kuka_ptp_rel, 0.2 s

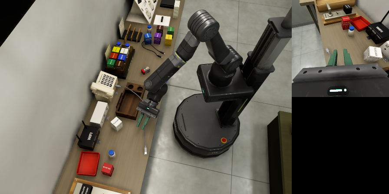R joints -21 43 87 90 25 66, 595 310 117, 49 64 -59, 82 -57 6, 19. Torso joints 464. Base. Camera 627 832 1253, -6 -52 -85, -99 11 0

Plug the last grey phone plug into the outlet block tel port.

PTP_REL {A1 -2.37, A2 0.54, A3 -3.13, A4 -14.91, A5 3.06, A6 10.56}
